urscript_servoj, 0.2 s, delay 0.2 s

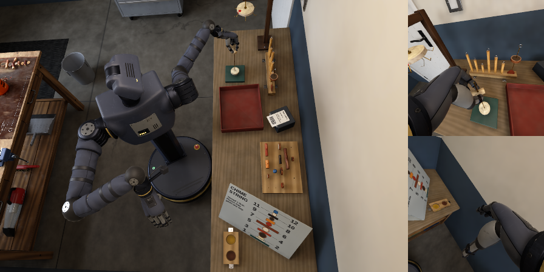R joints 93 31 -67 116 -115 105 -104, 497 -74 1263, 0 0 -100, 100 0 0, 96, tips 15 -12 123, 21 106 124, 4 106 125, -13 107 122, -28 104 102. L joints -48 4 122 83 73 -82 -10, -229 634 1037, 42 2 -91, 6 -100 0, 5, tips 16 -31 124, 16 -59 126, 7 -44 66, -10 -42 59, -21 -41 54. Torso joints 823. Camera 783 125 2424, -39 7 -92, 43 90 -12
servoj([1.6207, 0.5340, -1.1775, 2.0196, -2.0111, 1.8317, -1.8170]) # right
rq_move(0) # right
set_thumb([0.015, -0.012, 0.123]) # right
set_index([0.021, 0.106, 0.124]) # right
set_middle([0.004, 0.106, 0.125]) # right
set_ring([-0.013, 0.107, 0.122]) # right
set_little([-0.028, 0.104, 0.102]) # right
servoj([-0.8377, 0.0640, 2.1350, 1.4552, 1.2801, -1.4258, -0.1715]) # left
rq_move(242) # left
set_thumb([0.016, -0.031, 0.124]) # left
set_index([0.016, -0.059, 0.126]) # left
set_middle([0.007, -0.044, 0.066]) # left
set_ring([-0.010, -0.042, 0.059]) # left
set_little([-0.021, -0.041, 0.054]) # left
set_torso([0.823])

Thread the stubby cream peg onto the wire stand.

servoj([1.6233, 0.5328, -1.1760, 2.0172, -2.0088, 1.8334, -1.8182]) # right
servoj([-0.7299, 0.0591, 2.0818, 1.3123, 1.2345, -1.3026, -0.3475]) # left
rq_move(254) # left
set_thumb([0.016, -0.037, 0.122]) # left
set_index([0.017, -0.053, 0.124]) # left
set_ring([-0.011, -0.042, 0.058]) # left
set_torso([0.822])
